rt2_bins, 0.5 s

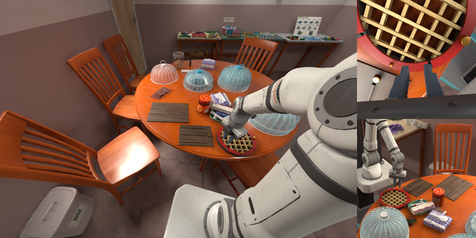R 408 16 69, 0 0 -100, -74 -67 0, 23. Camera 1 171 597, 66 18 -73, 26 -96 0

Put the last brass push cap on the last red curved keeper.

0 156 189 117 128 128 128 202
